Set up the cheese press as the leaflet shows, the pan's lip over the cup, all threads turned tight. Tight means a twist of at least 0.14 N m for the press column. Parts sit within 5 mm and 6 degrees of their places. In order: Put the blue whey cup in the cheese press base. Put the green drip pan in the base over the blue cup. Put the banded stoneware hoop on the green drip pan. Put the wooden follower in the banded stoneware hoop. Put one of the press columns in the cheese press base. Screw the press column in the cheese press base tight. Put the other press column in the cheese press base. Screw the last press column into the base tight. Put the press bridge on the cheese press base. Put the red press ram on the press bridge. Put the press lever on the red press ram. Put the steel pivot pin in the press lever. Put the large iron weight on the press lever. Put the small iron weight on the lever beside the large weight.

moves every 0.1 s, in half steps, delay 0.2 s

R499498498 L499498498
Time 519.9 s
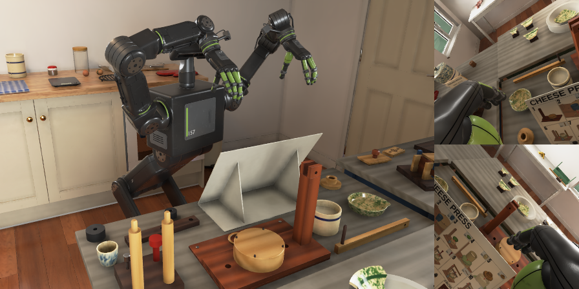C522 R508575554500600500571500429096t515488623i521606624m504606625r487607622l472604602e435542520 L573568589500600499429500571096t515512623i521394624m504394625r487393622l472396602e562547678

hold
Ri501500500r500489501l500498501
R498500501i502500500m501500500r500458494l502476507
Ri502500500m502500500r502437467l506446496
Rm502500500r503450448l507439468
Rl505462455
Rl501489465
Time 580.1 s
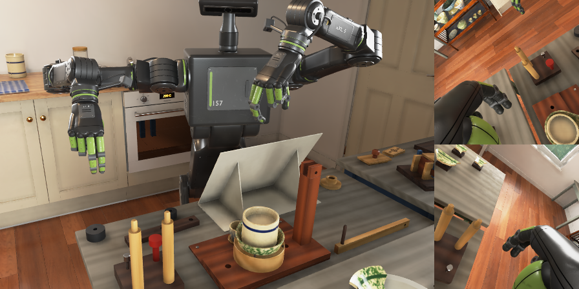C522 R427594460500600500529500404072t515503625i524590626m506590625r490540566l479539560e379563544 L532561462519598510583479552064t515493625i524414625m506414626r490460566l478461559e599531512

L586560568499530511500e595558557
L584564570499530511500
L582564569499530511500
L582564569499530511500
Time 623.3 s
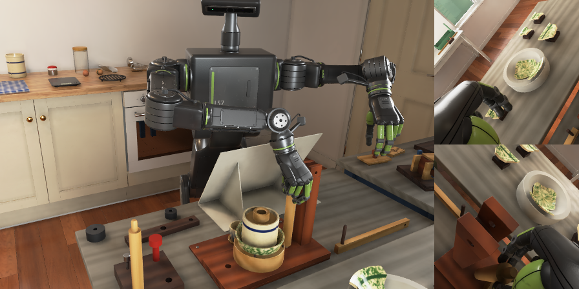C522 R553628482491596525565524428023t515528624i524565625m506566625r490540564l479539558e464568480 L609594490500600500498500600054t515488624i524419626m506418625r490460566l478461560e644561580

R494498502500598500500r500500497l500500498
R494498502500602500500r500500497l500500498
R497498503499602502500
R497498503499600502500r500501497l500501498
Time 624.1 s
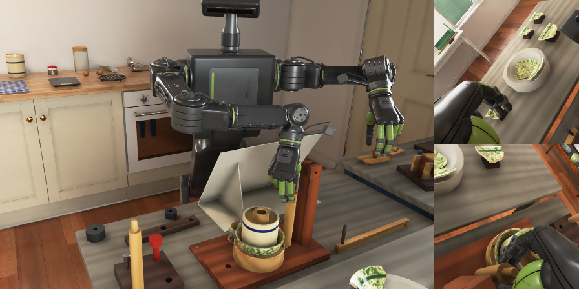C522 R553628482522597514445524420022t513528624i523564625m506566625r490541558l479540553e480571483 L610594490500600500498500600054t515488624i524419626m506418625r490460566l478461560e644562580

R497498505498602501500e546492519
R499498502498600501500t505520494m500489496r500502499l500501499e541490519
R499498502500600500500
R499498502499596498500
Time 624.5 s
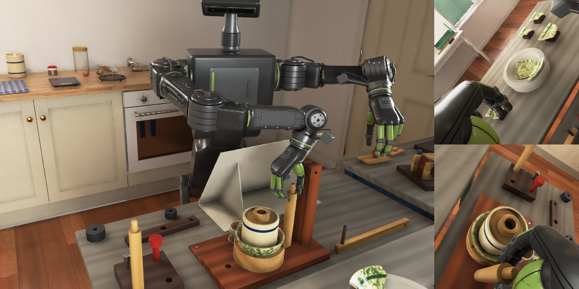C522 R553628482524597492403523490022t513528624i523564625m506566625r490542556l478542551e493570488 L610594490500600500498500600054t515488624i524419626m506418625r490460566l478461560e645562580

R496498501499560498500
hold
R496498499500504500500
hold
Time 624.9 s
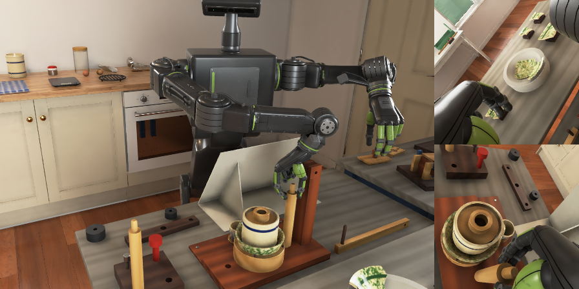C522 R553628482518597482409523533022t513528624i523564625m506566625r490543555l478542551e495572490 L610594490500600500498500600054t515488624i524419626m506418625r490460566l478461560e645561580

hold
R496498501
Rt506520494
hold
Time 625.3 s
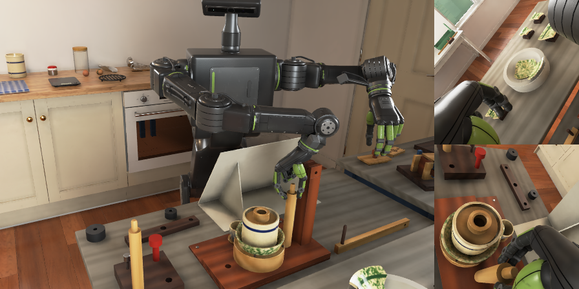C522 R553628482518597482409523534022t513528624i523564625m506565625r490543555l478542551e496572490 L610594490500600500498500600054t515488624i524419626m506418625r490460566l478461560e645561580

hold
R496498499500494500500t505517495i499493498m499491496
R495498497501482498500t502507498i500497499m500496498e501488498
R494498495501454498500t499499500i500501500m500501500
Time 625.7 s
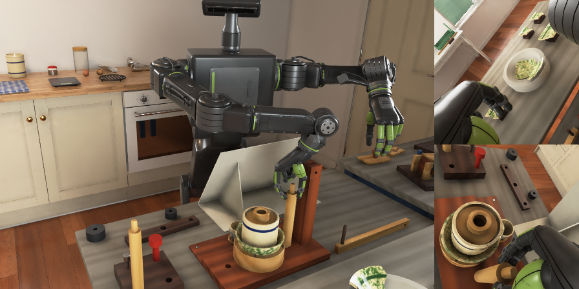C522 R553628482518597482409523534022t514528624i523564625m506565625r490543555l478542551e496572490 L610594490500600500498500600054t515488624i524419626m506418625r490460566l478461560e645561580

R496498495501426498500t499497500i500503500m501503500
R498498494501408498500t499497500i500504500m500505500
R499498496501402498500
R498498499500400500500m500502500
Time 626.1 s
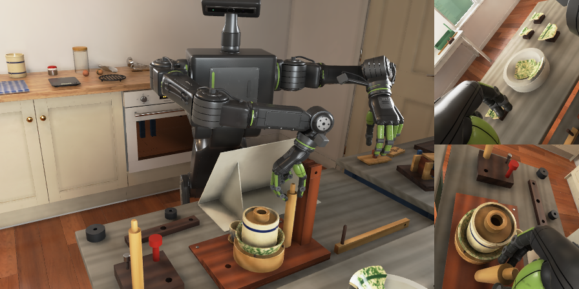C522 R553628482524597491403524494027t514525624i523567625m506567625r490543555l478542551e494569488 L609594490500600500498500600054t515488624i524419626m506418625r490460566l478461560e645561580

R500496500500400500500t500499500i500501500r500498504l500498503e462504485
R500496500502400499500t501499500i500501500l500499503e453520483
R499500498502400499500m500501500r500498507l501498506e445526483
R499498498500400500500i500501500r500500504l501499503
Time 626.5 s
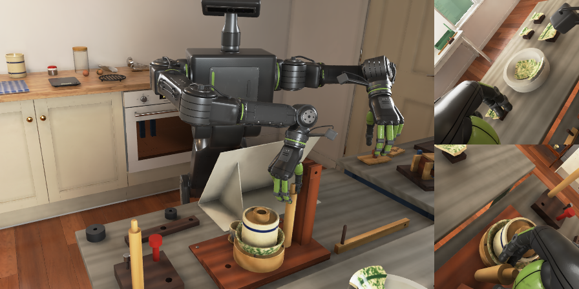C522 R553628482523597511434524429031t514524624i524569625m506570625r490542558l478541552e486566485 L609594490500600500498500600054t515488624i524419626m506418625r490460566l478461560e644561580

R500498500500400500500r500500502l501498503e450498488
R500498500502400499500r500500502l501499503
R501500502502400499500
R501498502502398499500r500500502
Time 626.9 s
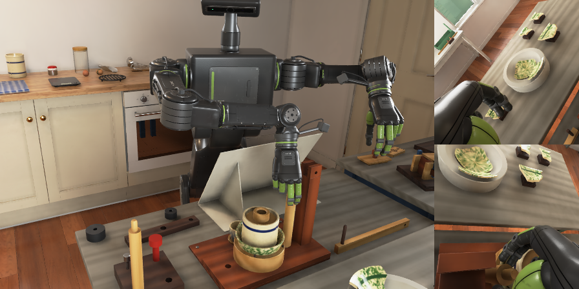C522 R553628482507596526511525404033t515523624i524570625m506571625r490541563l479539557e471568481 L609594489500600500498500600054t515488624i524419626m506418625r490460566l478461560e644561580

R501498504501406498500r500500502
R501498502499442498500l500500501
R498498501r500499501
hold
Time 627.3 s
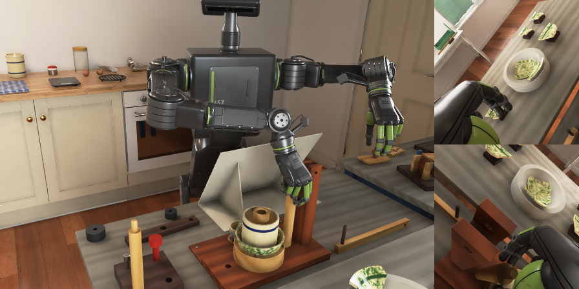C522 R553628482491596525566525429033t515523624i524570625m506571625r490541565l479539559e465567480 L609594490500600500498500600054t515488624i524419626m506418625r490460566l478461560e644561580

R497498503500500500500
hold
R496498501t500505500i500496500m500495500
Rt500501500i500501500m500500501
Rt501508499i500497500m500497500r500500499l500501499
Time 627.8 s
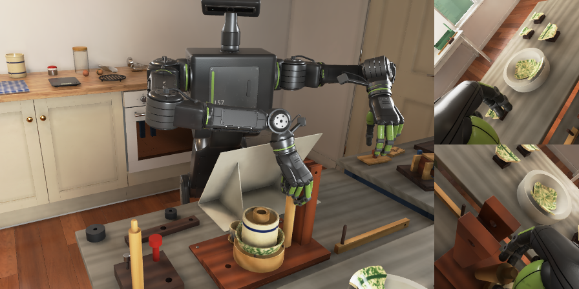C522 R553628482490596525567525430033t515523624i524570625m506571625r490540566l479539560e465567480 L610594490500600500498500600054t515488624i524419626m506418625r490460566l478461560e645561580

Rt500503500i500496500m500495500r500500501l500501500
Rt500498501i500496501m500495500
Ri500501500m500498500r500500501
Rt501508498i499498499m500498499r500500499l500500499
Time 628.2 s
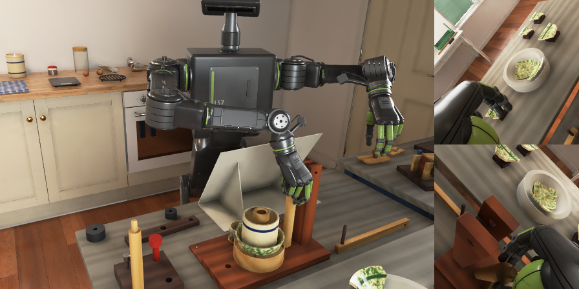C522 R553628482490596525567525430026t515527624i524567625m506567625r490540566l479539559e465567480 L609594490500600500498500600054t515488624i524419626m506418625r490460566l478461560e644561580

Rt501517496i499494498m500494497r500500497l500500497
R497498503500506500500t501515496l501500497
R496498501500542500500t501514496i499493498m500492497r500500497
R496498501500582500500r500500497l501501498
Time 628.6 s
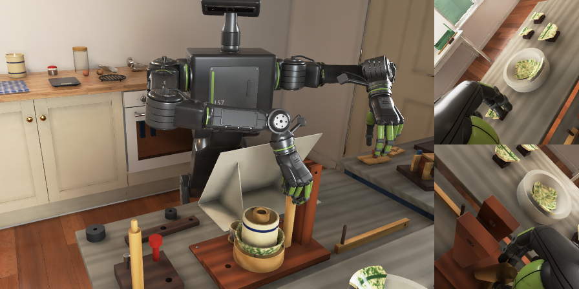C522 R553628482491596525565525429023t515528624i523566625m506566625r490540564l479540557e465567480 L609594490500600500498500600054t515488624i524419626m506418625r490460566l478461560e644561580

R496498501498598501500t502514496r500500497l500500498
R497498503498600501500t503516496i499493499m499491497r500500497l500500498
R497496503498602501500t504518495i499492498m499490496r500500497l500500498
R497496503500602500500t504520494i499491498m499489496l500501498
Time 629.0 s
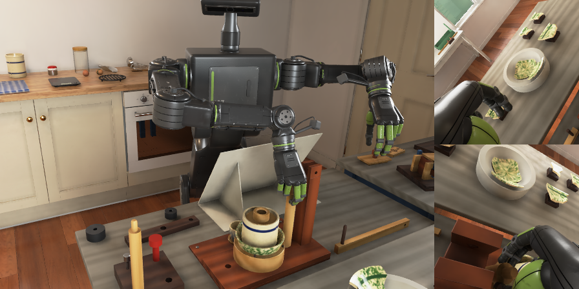C522 R553628482508596525506525403023t514528624i523565625m506566625r490540561l479540555e472567481 L609594490500600500498500600054t515488624i524419626m506418625r490460566l478461560e644561580

R497498503500602500500r500501497l500501498e558526518
R497498503498602501500l500501498
R497498505500602500500t505521494e552512520
R497498505500600500500r499501499l500501499e552500520
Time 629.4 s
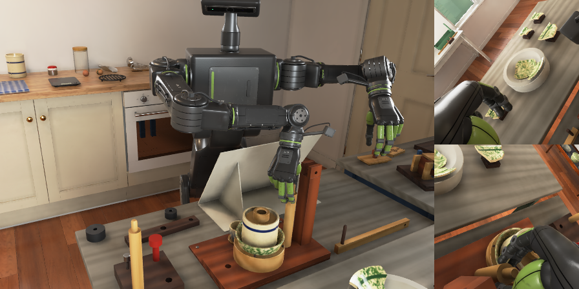C522 R553629482523597511437524426022t513528624i523564625m505565625r490541557l478541552e483572484 L609594490500600500498500600054t515488624i524419626m506418625r490460566l478461560e644561580

R497498505500600500500e548492519
R499498504500602500500
R499498502500602500500r500502499e534492517
R499498502500594500500
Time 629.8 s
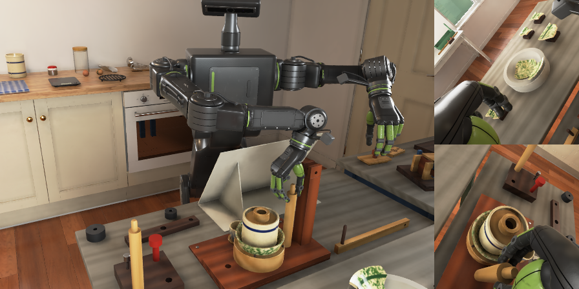C522 R553629482525597494405524481022t513528624i523565625m505566625r490541557l478542551e491571487 L610594490500600500498500600054t515488624i524419626m506418625r490460566l478461560e644561580

R498498501500560500500
hold
hold
R496498499499500498500t506519494i499491497
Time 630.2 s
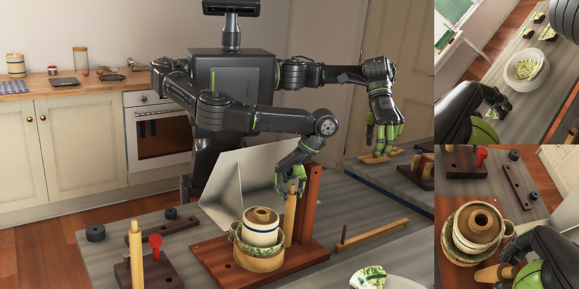C522 R553629482518597482409523533022t513529624i523565625m505566625r490543556l478542551e496571490 L610594490500600500498500600054t515488624i524419626m506418625r490460566l478461560e645561580

hold
hold
R496498501
hold
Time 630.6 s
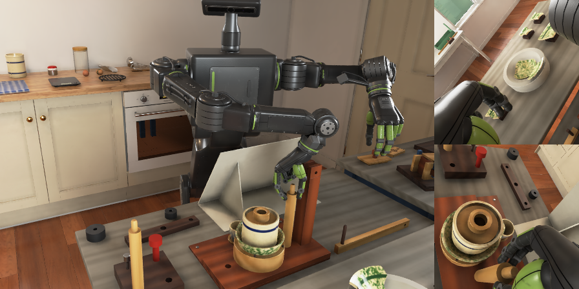C522 R553629482518597482409523534022t514528624i524565625m505565625r490543556l478542551e496572490 L609594490500600500498500600054t515488624i524419626m506418625r490460566l478461560e645561580

hold
hold
R496498499500494500500t503517495i499493498m501491496
R495498497500484500500t501507498i499497499m500496498
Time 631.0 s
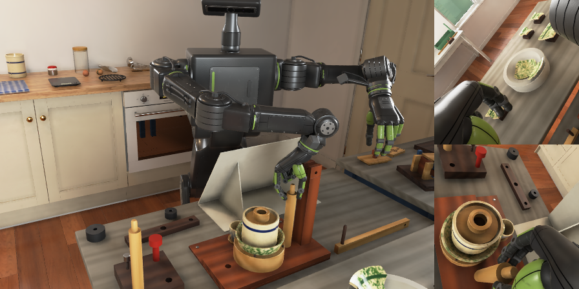C522 R553629483518597482409523534022t515528624i524565625m505565625r490543556l478542551e496572490 L610594490500600500498500600054t515488624i524419626m506418625r490460566l478461560e645561580

R494496495501456498500t500499500i500501500m500501500
R496496493501426498500t500497500i500503500m499503500
R496498495499408498500t500496500i500504500m500505500
R498498499502402499500
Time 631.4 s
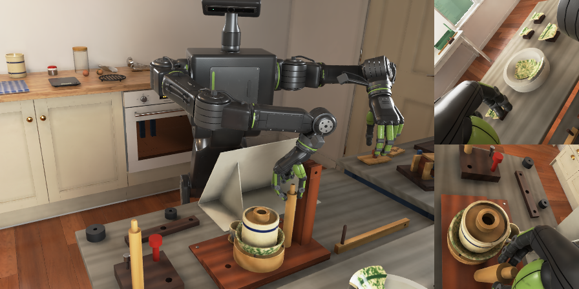C522 R553629482522597487403524511025t515527624i524566625m505566625r490543556l478542551e495571489 L610594490500600500498500600054t515488624i524419626m506418625r490460566l478461560e645561580

R499498498502400499500m500503500r500499501l500500501e468482485
R499498498500400500500i500501500m501501500r500498504l501498503e459500483
R500498500500400500500i500501500m501501500r500499503l501497504e455518484
R500498500502400499500r500499506l500499504e449524484
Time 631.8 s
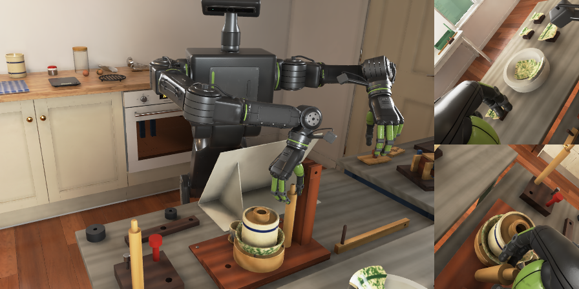C522 R553629482524597508427524435032t515523624i524570625m505571625r490542557l478541552e486566485 L609594490500600500498500600054t515488624i524419626m506418625r490460566l478461560e644561580

R499498498502400499500l500500503e448526487
R500500500502400499500l500500503
R502496499501398498500r500500502
R501498502500398500500r500500502l500500502
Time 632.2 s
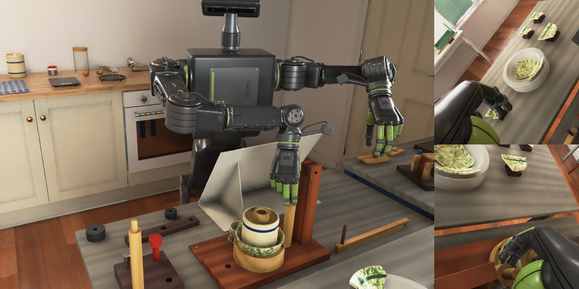C522 R553629482514596523483525405033t515523624i524570625m506571625r490541563l478540556e477570482 L609594489500600500498500600054t515488624i524419626m506418625r490460566l478461560e644561580

R501498504500400500500r500500502e463500495
R501498502502406499500l501500501
R498498501501442498500r500499501
R498498501499480498500
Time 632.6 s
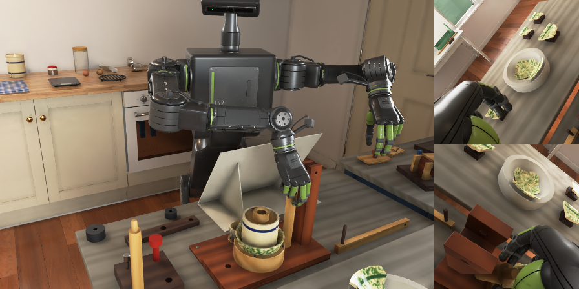C522 R553629482494596526554525419033t515523624i524570625m506571625r490541565l478540559e467569480 L609594490500600500498500600054t515488624i524419626m506418625r490460566l478461560e644561580

Rl500499501
hold
Rt500504500i500495500m500495500
Ri500491500
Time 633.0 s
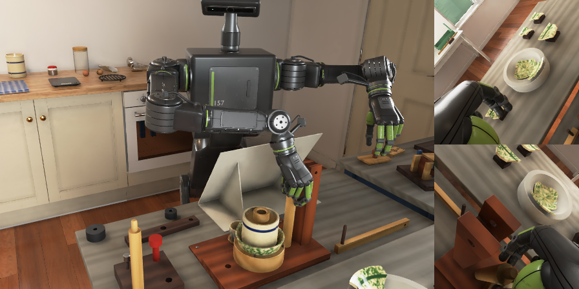C522 R553629482490596525567525430033t515523624i524570625m506571625r490540566l479539560e465569480 L610594490500600500498500600054t515488624i524419626m506418625r490460566l478461560e644561580

Rt500504500i500496500m500495500
Rt500499500i500501500m500495500
Rm500495500
Rt500507498i499495499m500498499l500500499
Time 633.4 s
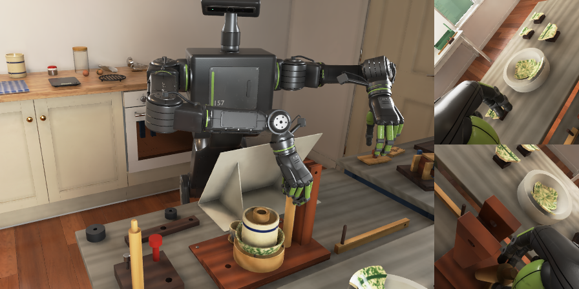C522 R553629482491596525567525430026t516526624i524566625m506566625r490540566l478539560e465570480 L609594490500600500498500600054t515488624i524419626m506418625r490460566l478461560e645561580

Rt501515496i499492498m500495497r500500497l501500497
Rt501514497
R496496501500506500500t501514497i499493498m500493497r500500497l501501497
R496496501500542500500r500500497l501501497
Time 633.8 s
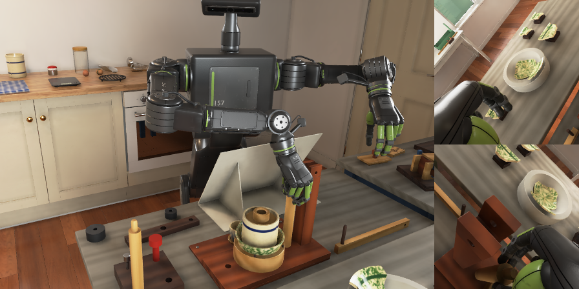C522 R553629482491596525567525430023t516527624i524565625m506566625r490540564l479539557e464570480 L609594490500600500498500600054t515488624i524419626m506418625r490460566l478461560e644561580

R494498502498580501500r500500497
R494498502498598501500r500500497l500500498
R494498502500602500500r500500497l500500498
R495498504500602500500t502515496i499492498m499492497l500500498
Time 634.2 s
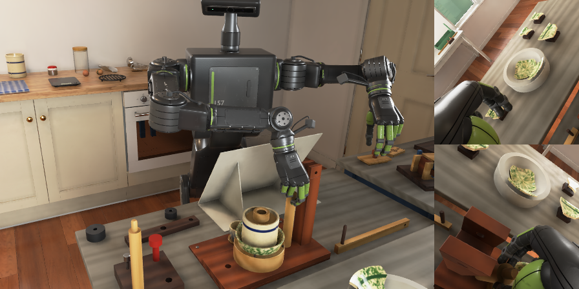C522 R553629482501596526534524409023t515527624i524564625m506566625r490540561l479540555e467569480 L609594490500600500498500600054t515488624i524419626m506418625r490460566l478461560e645561580

R495498504498602501500t503517495i499491498m499491496r500501498l500501498
R495498506501602502500t504519494i499490497m499490496e560524519
R495498506501600502500t504520494m500489496r500501499l500501499e558514520
R497498505500600500500r499501499l500501499e554500519
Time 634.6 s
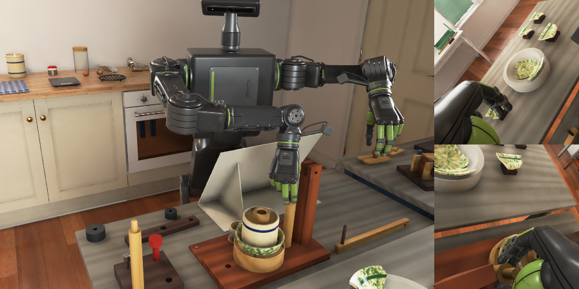C522 R553629482519597518461524411022t514528624i524564625m506566625r490540558l479540552e477571482 L609594490500600500498500600054t515488624i524419626m506418625r490460566l478461560e645561580

R497498505498602501500m500490496e552490520
R497498505498602501500e546492519
R499498504500600500500r500502499e539488517
R499498504499600498500
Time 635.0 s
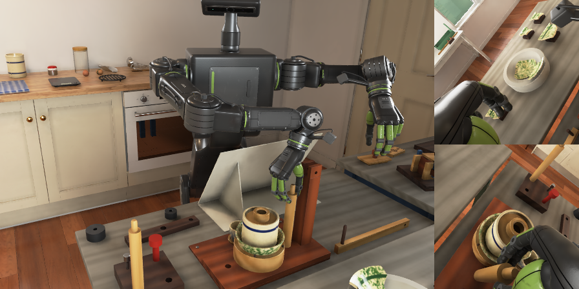C522 R553629482525597499410523463022t514528624i524564625m506565625r490541557l478541551e489572486 L609594490500600500498500600054t515488624i524419626m506418625r490460566l478461560e644561580

R499498504498594499500e525496513
R499498502500558500500
R498496501499520498500t505516496i498491498m500491497
R496496501499504498500t506518494i498490497m500490496
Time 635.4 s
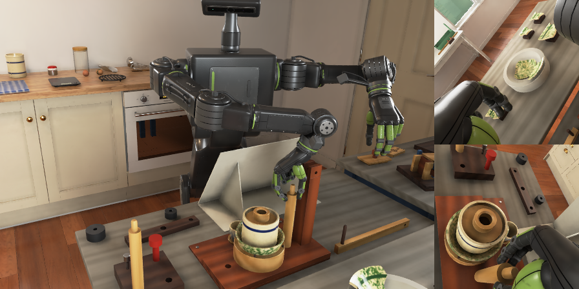C522 R553629482518597483408523532022t514528624i524564625m506566625r490543556l478542551e496571490 L609594489500600500498500600054t515488624i524419626m506418625r490460566l478461560e644561580

Rt505516495i498491497m500491496
Rt504513497i498493498m500493498
R498498499500494500500t501504499i499498499m500498499
R498498499499482498500t500499500i500501500m500501500
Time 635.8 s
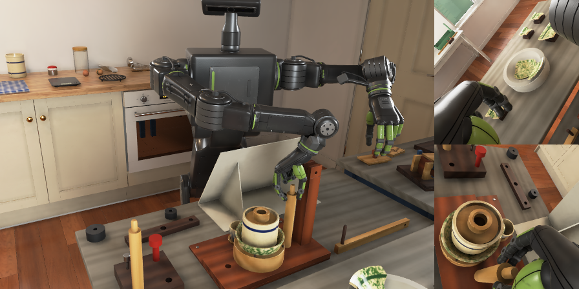C522 R553629482518597482409523534022t515528624i524564625m506565625r490543556l478542551e496571490 L609594490500600500498500600054t515488624i524419626m506418625r490460566l478461560e645561580

R498498499499454498500t500497500i501503500m500504500
R497496497499426498500t500496500i500504500m500505500
R498496499502410499500i500503500
R498498499502402499500i500504500m500501500r500500501l500500501
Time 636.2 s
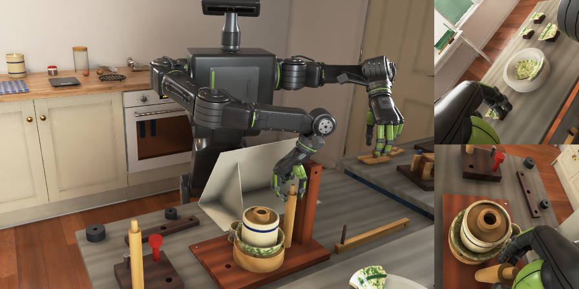C522 R553629482522597487403524510027t515526624i524567625m506569625r490543556l478542551e495570489 L609594490500600500498500600054t515488624i524419626m506418625r490460566l478461560e644561580

R498498499500400500500i500502500r500499502l500500503e468496485
R498498499500400500500r500498506l500499503e455514482
R500500500502400499500r500499504l501498505e453514483
R500498500502400499500l500499503e449518484
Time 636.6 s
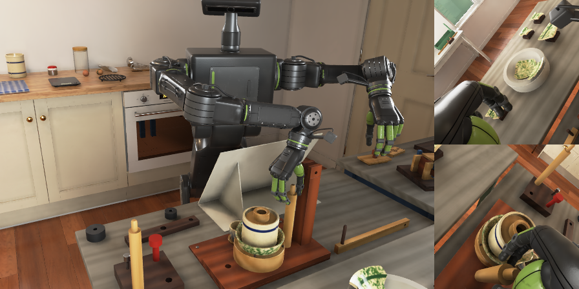C522 R553629482525597506422524442033t515523624i524571625m506571625r490542558l478541553e488566486 L609594490500600500498500600054t515488624i524419626m506418625r490460566l478461560e645561580

R502498499502400499500r500500502l500500503e450512486
R500498500500400500500l500500502
R500498500499400498500r500500502
R501498502502400499500r500500502l501500501
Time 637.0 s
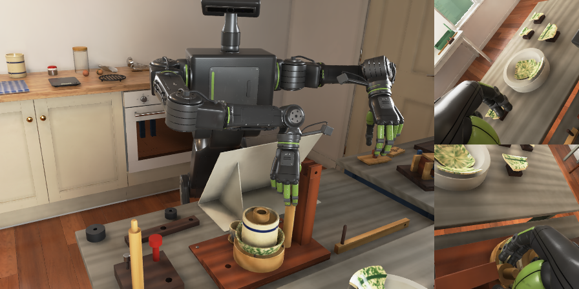C522 R553629482514596523483525405033t515523624i524571625m506570625r490541562l478540557e477569482 L609594489500600500498500600054t515488624i524419626m506418625r490460566l478461560e644561580

R501498502502398499500r500500502l501500501
R501498502500406500500e470508497
R498498501499442498500r500499501l500499501
Rr500499501
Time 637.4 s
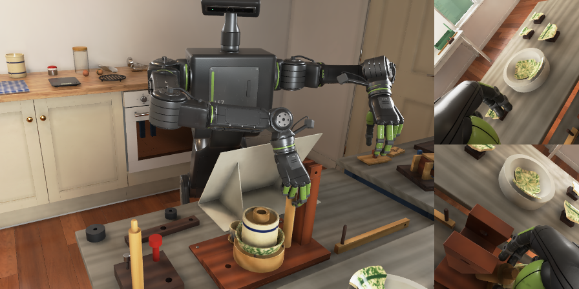C522 R553629482494596526554525420033t515523624i524571625m506570625r490541565l479540559e467567480 L609594490500600500498500600054t515488624i524419626m506418625r490460566l478461560e645561580

hold
R499498502500500500500
hold
hold
Rt500505500i500495500m500495500
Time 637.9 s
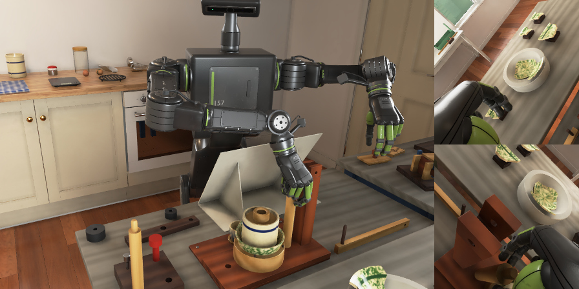C522 R553629482491596525567525430033t515523624i524571625m506570625r490540566l478539559e465568480 L610594490500600500498500600054t515488624i524419626m506418625r490460566l478461560e644561580

Rt500509500
Rt500504500i500495500m500495500
Rt500498500i500495500m500495500
Rt501504499i499498499m500498499
Rt501514497i499495499m500495498r500500498l501501498
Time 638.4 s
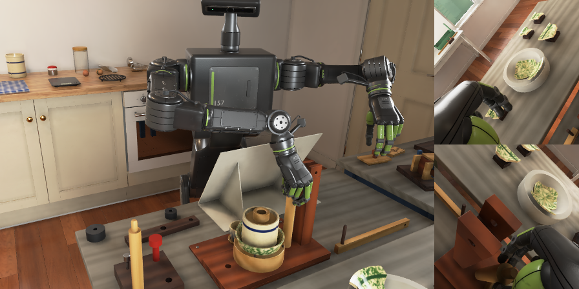C522 R553629482491596525567525430025t515526624i524566626m506566626r490540566l478539559e465568480 L609594490500600500498500600054t515488624i524419626m506418625r490460566l478461560e644561580

Rt502522493i499493497m500492496r500500497
Rt502522493i499491497m500491496r500500497l501500497
R496498501500508500500t502522493i499490497m500489496r500500497l500500498
R496498501500542500500r500500497l500500498
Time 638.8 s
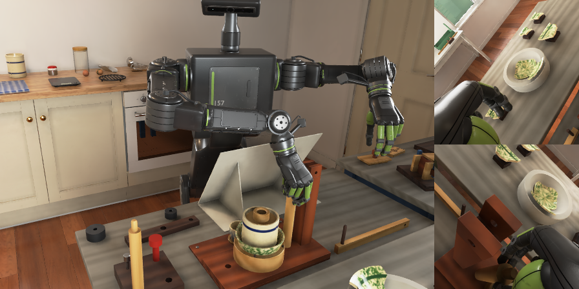C522 R553629482491596525567525430023t515528624i524564625m506566625r490540564l479540558e465568480 L609594490500600500498500600054t515488624i524419626m506418625r490460566l478461560e644561580

R496498501501580502500r500500497l500500498
R494498502500598500500i498491498r500500497l501501498
R494498502498602501500
R495498504498602501500t505521493r500501498l500501498
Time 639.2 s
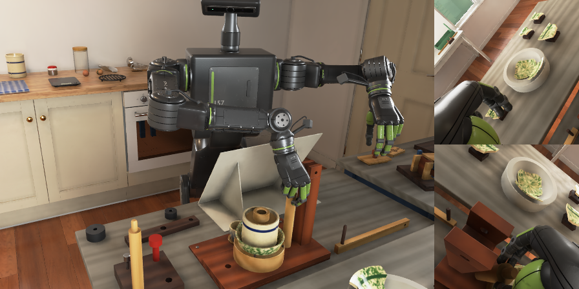C522 R553629482498596527542525413022t514528624i525564625m507566625r490540560l479540555e467568480 L609594490500600500498500600054t515488624i524419626m506418625r490460566l478461560e644561580

R495498504500600500500
R497498503500600500500
R497498505501602502500i498491497r499501498l500501498
R497498505501602502500e555510521
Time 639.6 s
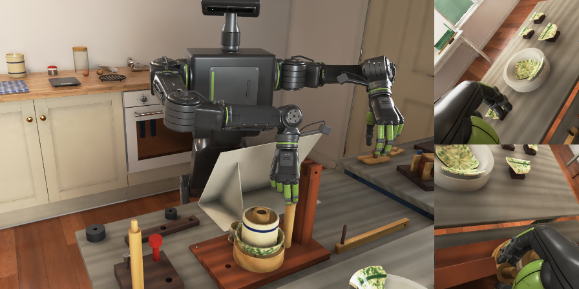C522 R553629482517597519470524408022t514528624i524564625m507566625r490541558l479541553e477570482 L609594490500600500498500600054t515488624i524419626m506418625r490460566l478461560e644561580

R497498505500602500500
R497498505500602500500t505521494m499488495r500502499e546496519
R499498504500602500500
R499498504499600498500e534488515
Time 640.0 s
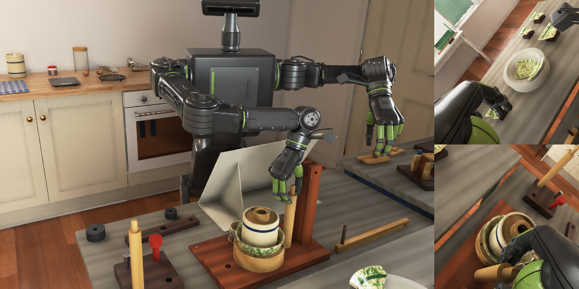C522 R553629482525597499410523463022t514528624i524564625m507566625r490542556l478542551e491572487 L610594490500600500498500600054t515488624i524419626m506418625r490460566l478461560e644561580

R499498504499594498500
R499498502500560500500
hold
hold
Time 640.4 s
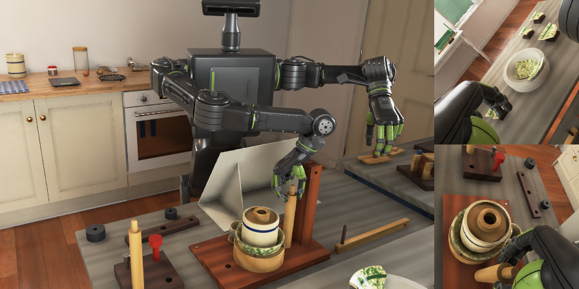C522 R553629482520597484406523525022t514529624i524564625m506566625r490543555l478542551e496572490 L609594490500600500498500600054t515488624i524419626m506418625r490460566l478461560e645561580

hold
R496498501499494498500t502511498i499495499m500494498
R496498501499484498500t500501500i500500501m500500501
R498498499499456498500t500498500i500502500m500502500
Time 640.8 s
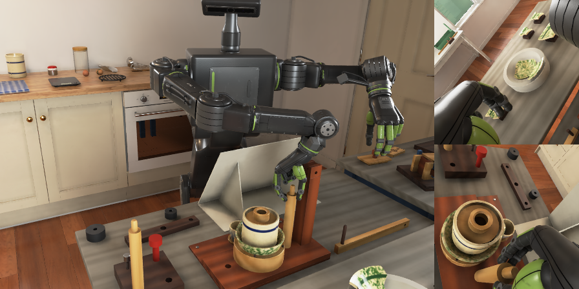C522 R553629482518597482408523533022t514529624i524564625m506566625r490543555l478542551e496572490 L609594490500600500498500600054t515488624i524419626m506418625r490460566l478461560e645561580

R497498497502426499500t500496500i500504500m500505500
R497498497502410499500t500495499i500505499m500505499r500499502l500499501
R499498498499402498500t500496500m500504500r500498506l501497503
R498498499500400500500t500498500m500501500r500499504l500499504e468488485
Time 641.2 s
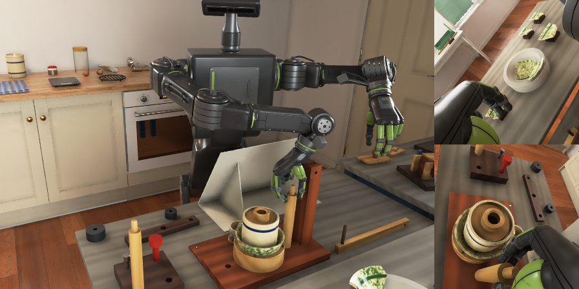C522 R553629482523597489403524502027t515526625i524567626m506569626r490543555l478542551e494570489 L609594490500600500498500600054t515488624i524419626m506418625r490460566l478461560e645561580

R498498499502400499500r500497504l500499503e459504483
R500498500502400499500r500499505l500501504e453514483
R500498500500400500500t500501500l501499504e452526486
R500498500500400500500r500501503l501499504e448522487
